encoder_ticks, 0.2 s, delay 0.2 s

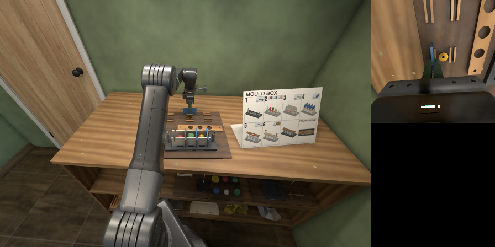R joints 42 62 41 0 77 -98, 533 -516 915, 0 0 -100, -83 56 0, 5. Torso joints 441. Base. Head -34 42. Camera -99 -50 1489, 61 -42 -67, -57 -82 0
2526,2749,2518,2045,2924,932,5,441,0,0,2048,1656,2525

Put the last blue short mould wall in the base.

2526,2731,2494,2045,2968,980,0,441,0,0,2048,1656,2525
